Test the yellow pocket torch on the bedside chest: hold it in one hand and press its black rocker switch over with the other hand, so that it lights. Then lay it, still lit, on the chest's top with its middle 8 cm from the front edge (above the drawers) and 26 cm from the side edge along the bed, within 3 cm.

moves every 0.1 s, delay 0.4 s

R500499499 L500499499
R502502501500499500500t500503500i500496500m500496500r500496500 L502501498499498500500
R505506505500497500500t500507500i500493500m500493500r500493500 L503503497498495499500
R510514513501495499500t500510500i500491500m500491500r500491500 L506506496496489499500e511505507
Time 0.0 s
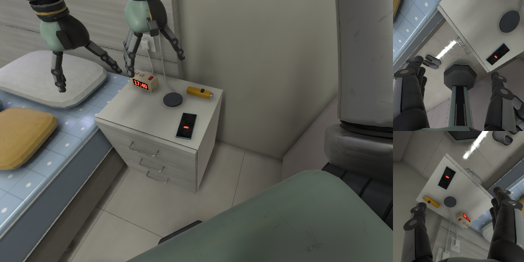C554 R470568361500600500409500458126t500425645i523574647m500574647r477574647e536488320 L424574355500600500591500541126t500576645i523426647m500426647r477426647e419499278

R514522521501492499500t500510500i500490500m500490500r500490500 L509509495493482498500e518506510
R519530528500489499500t500509500i500490500m500490500r500490500 L513513493491476496500e517509512
R523535534501487499500t500507499i500489499m500489499r500489499e504523522 L515516491489472494500e509513512
R524538536501486499500t500506499i500489499m500489499r500489499e506530527 L515518490489470492500e498516510
R524538536501486499500t500506500i500489500m500489500r500489500e505531525 L514518490490469491500e484516506
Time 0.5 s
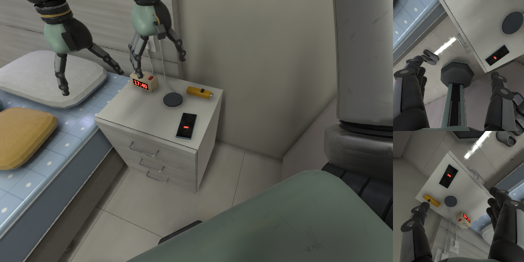C554 R473572366501600500412501453114t500433646i523565647m500565647r477565647e537489322 L426576354501600496585501552126t500576645i523426647m500426647r477426647e421500280

R524539536502486498500t500507499i500490500m500490500r500490500e503532522 L514518489491469490500e469517501
R524538535502485498500t500508499i500494500m500494500r500494500e502533521 L514517488492469489500e457519495
R524537535502486499500t500509500i500495500m500495500r500495500e502535519 L514517489494471489500e448526490
R525538535502486499500t500510500i500495500m500495500r500495500e501536518 L514517489495471488500e442535485
R525539536502486499500t500510500e498538516 L513516489496471488500
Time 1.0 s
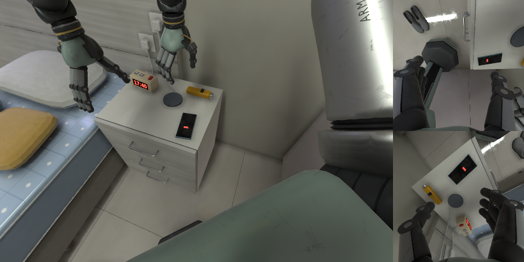C554 R485592385502600501426503432088t500443645i523548646m500548646r477548646e539501332 L434585350521596482547506588126t500576645i523426647m500426647r477426647e421505283

R524538535502486499500t500505500i500496500m500496500r500496500e495539514 L512515489498472488500
R522537532502487499500t500498500i500499500m500499500r500499500e493541512 L513515489500474488500
R521536529502488499500t500499500e490543510 L513514490501474489500e458549470
R518536525502490500500t500501500i500499500m500499500r500499500e487543507 L512513491501476490500e467544471
R515535520501492500500t500511499i500495500m500495500r500495500e484540504 L510512491501479491500
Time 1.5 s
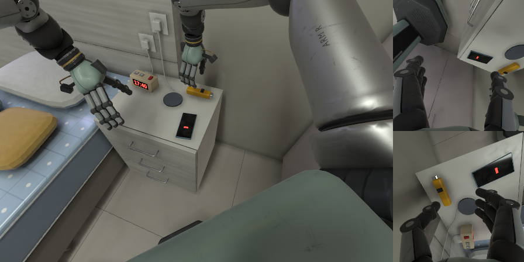C554 R498614405503600505447506415068t500455645i523541646m500541646r477541646e541520342 L442595345549587493495511599126t500576645i523426647m500426647r477426647e393521276

R510528514501495500500t500502500i500500501m500500501r500500501e482535502 L508508493502485493500
R506518508501497500500t500501500i500501500m500501500r500501500e485525500 L505504495501491495500
R504510503t500499500e489516499 L503502497501495497500
R502503500e494507499
R500500498501500500500e497504499 L501499499
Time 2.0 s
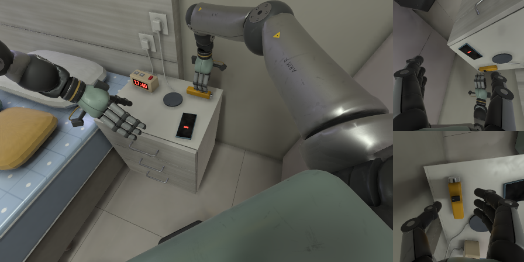C554 R508633420503600507464508407061t500459645i523538647m500538647r477538647e537541347 L448602341561577519456513589126t500576645i523426647m500426647r477426647e371543260

R501499498
R501499498
hold
hold
hold
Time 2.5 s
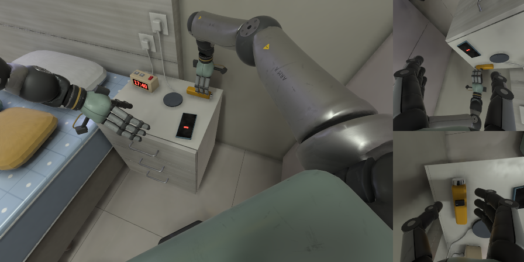C554 R508638422503600508466509406063t500459645i523539647m500539647r477539647e534548347 L450603341563574524451514586126t500576645i523426647m500426647r477426647e368547256

R501498496
R501498495
R502498496
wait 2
R500505499
R500512500t500502500i500498500m500498500r500498500
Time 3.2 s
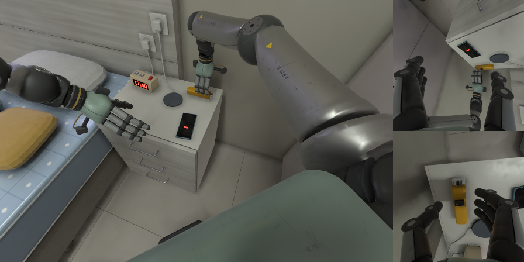C554 R509637421503600508466509406063t500459645i523539647m500539647r477539647e535547347 L450603341563574524451514586126t500576645i523426647m500426647r477426647e368547256

R500519500t500505500i500495500m500495500r500495500
R500522500t500509500i500491500m500491500r500491500
R500520499t500511500i500489500m500489500r500489500
R501514499t500512500i500489500m500489500r500489500
R501506498t500512500i500488500m500488500r500488500 L501499498
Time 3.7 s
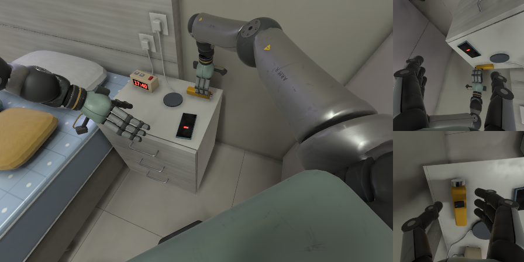C554 R508640422503600508466509406063t500459645i523539647m500539647r477539647e534549347 L449603341563574524451514586126t500576645i523426647m500426647r477426647e368547256

R501501497t500512500i500489500m500489500r500489500
Rt500504498i500499499m500499499r500499499
Rt500514495i500496498m500496498r500496498
Rt500523490i500491496m500491496r500491496 L500500500
R500493497t500523490i500489496m500488496r500488496 L500499502500499499500
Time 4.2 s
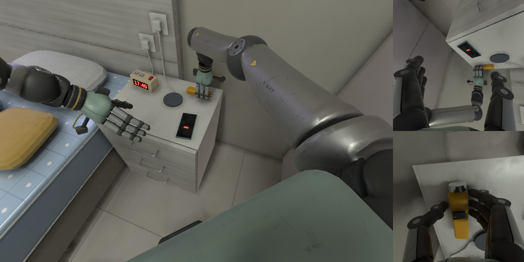C554 R508649422503600508466509406035t500472645i523525647m500525647r477525647e529557346 L450603340563574524451514586126t500576645i523426647m500426647r477426647e368547256

R500485497t500524491i500485496m500485496r500485496 L501499506500499498500
R501472498500499500500 L501499513500499496500
R500461497500498500500 L501500519500498494500
R494454493499494501500t500524491 L502500526500497491500
R486452487499489501500 L502499533500496489500
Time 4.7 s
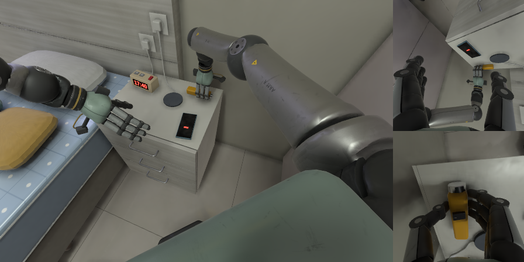C554 R508648422503600508466509406031t500476644i523524646m500524646r477524646e530556346 L450603341563574524451514586126t500576645i523426647m500426647r477426647e368548256

R472466478498484500500 L504500536500496488500
R461483470497480500500 L506501537500496488500
R454494467497478500500 L511504533501496490500
R453498466497477500500 L516506528501497492500
R453500466497478500500 L520507519501498495500
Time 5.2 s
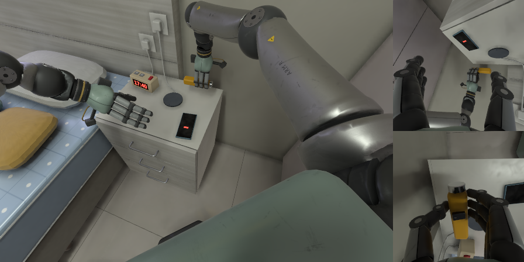C554 R505628420502600508475508403030t500475644i523523646m500523646r477524647e535541346 L450603353571565527449521583126t500576645i523426647m500426647r477426647e372552262

R453500467498478501500 L522507513501498497500
R459499470498481500500 L521507509501499498500
R466499475498484500500 L519507507500499499500
R476499482498488500500 L515505505
R487499489499493500500 L509503502
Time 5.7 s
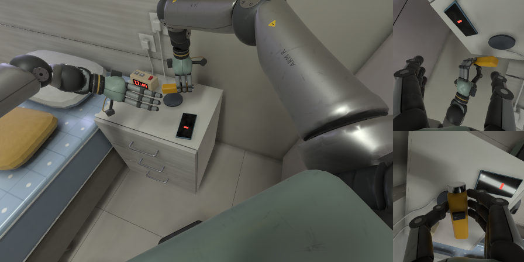C554 R481625403500600503515503401030t500475644i523523646m500523646r477524647e528534344 L457605370580552531449530581126t500576645i523426647m500426647r477426647e381560272

R494499494 L504500500
L502499499
R501499499500500501500
hold
hold
